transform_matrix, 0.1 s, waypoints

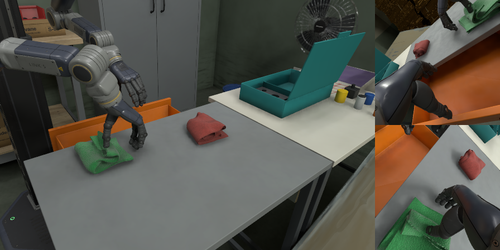R 517 92 853, -4 -26 -97, 12 96 -26, 61, tips 15 9 125, 21 84 126, 4 85 126, -13 83 123, -28 84 111. L 300 255 853, 16 6 -99, -99 -6 -16, 96, tips 15 9 124, 21 -104 125, 4 -104 126, -13 -101 122, -27 -97 106. Base. Camera 1084 -205 1262, -62 61 -49, 68 73 3
right matrix: -0.992 0.123 -0.038 0.517 0.129 0.958 -0.257 0.092 0.005 -0.260 -0.966 0.853; gripper: 0.061; thumb: 0.015 0.009 0.125; index: 0.021 0.084 0.126; middle: 0.004 0.085 0.126; ring: -0.013 0.083 0.123; little: -0.028 0.084 0.111
left matrix: 0.070 -0.985 0.156 0.300 -0.997 -0.061 0.056 0.255 -0.045 -0.160 -0.986 0.853; gripper: 0.096; thumb: 0.015 0.009 0.124; index: 0.021 -0.104 0.125; middle: 0.004 -0.104 0.126; ring: -0.013 -0.101 0.122; little: -0.027 -0.097 0.106
base: 0.000 0.000 0.000

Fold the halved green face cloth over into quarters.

right matrix: -0.992 0.124 -0.038 0.517 0.129 0.958 -0.256 0.095 0.005 -0.259 -0.966 0.854; gripper: 0.082; thumb: 0.016 -0.009 0.122; index: 0.021 0.090 0.125; middle: 0.004 0.089 0.125; ring: -0.013 0.089 0.121; little: -0.027 0.090 0.109
left matrix: 0.094 -0.984 0.151 0.328 -0.995 -0.088 0.047 0.256 -0.033 -0.155 -0.987 0.864; thumb: 0.015 0.012 0.123; index: 0.021 -0.106 0.125; middle: 0.004 -0.106 0.125; ring: -0.013 -0.107 0.121; little: -0.027 -0.101 0.104
base: 0.000 0.000 0.001
